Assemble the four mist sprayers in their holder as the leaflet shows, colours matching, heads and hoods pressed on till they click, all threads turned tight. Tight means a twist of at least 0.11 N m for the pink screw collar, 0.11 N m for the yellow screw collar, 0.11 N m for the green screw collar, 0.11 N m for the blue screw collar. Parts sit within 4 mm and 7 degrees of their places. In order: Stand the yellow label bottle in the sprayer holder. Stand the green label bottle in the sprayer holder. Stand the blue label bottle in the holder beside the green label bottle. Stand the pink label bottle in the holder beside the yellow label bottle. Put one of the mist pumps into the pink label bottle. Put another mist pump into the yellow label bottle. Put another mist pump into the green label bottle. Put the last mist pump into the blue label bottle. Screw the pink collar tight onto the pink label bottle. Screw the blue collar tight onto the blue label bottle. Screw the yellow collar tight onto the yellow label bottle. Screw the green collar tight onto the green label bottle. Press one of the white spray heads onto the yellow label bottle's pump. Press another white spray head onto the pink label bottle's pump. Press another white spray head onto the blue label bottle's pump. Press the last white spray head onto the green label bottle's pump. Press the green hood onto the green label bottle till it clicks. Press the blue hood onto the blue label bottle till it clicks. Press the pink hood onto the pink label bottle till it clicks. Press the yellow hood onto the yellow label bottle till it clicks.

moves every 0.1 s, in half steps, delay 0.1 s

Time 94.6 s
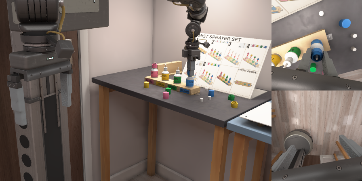C517 R456559393500600500449500414110e407452393 L569591611500600500518500402027e558495558

hold
hold
hold
hold
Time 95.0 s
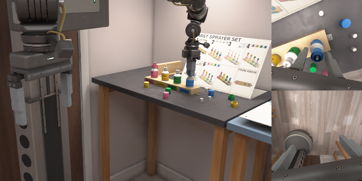C517 R457559393500600500449500414110e407452393 L569591611500600500518500402043e558495558

L500498500500476500500
L500496500500434500500e505480507
L500496500499398502500
L500498500499380502500
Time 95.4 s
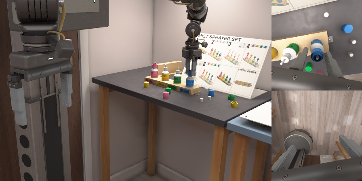C517 R457559393500600500449500414110e407452393 L569591611500600500543500410043e558494558

L499500502500378500500
L500500500500378500500e507472514
L500498500500378500500
L500500500500380500500
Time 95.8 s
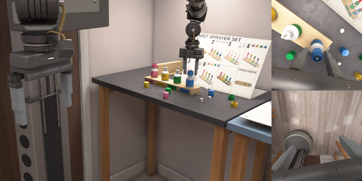C517 R457559393500600500449500414110e407452393 L569591611500600500595500468043e560489560

L500500500502380501500
Re500502500 L502500501500380500500e507474516
L501500498500378500500
L499500502500378500500
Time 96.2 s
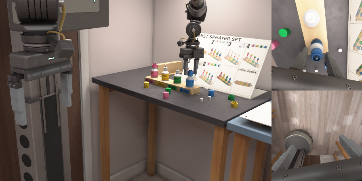C517 R457559393500600500449500414110e407452393 L570590611500600500589500546043e561484563

L500498500499378502500
L499498502499380502500e506472524
L500500500500380500500e504480517
L500500500502380501500e500494503
